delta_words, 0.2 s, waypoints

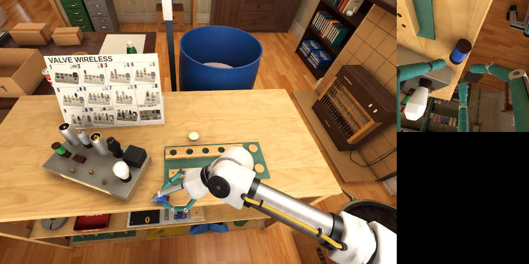R -92 611 187, -67 74 -5, -12 -17 -98, 41, tips 0 -40 199, 17 10 200, -17 10 200. Base. Camera 674, 4 80 60, 100 -4 0

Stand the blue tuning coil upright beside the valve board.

R down 6 away 1 open 1t500500501i500500500m500500500 B500500500
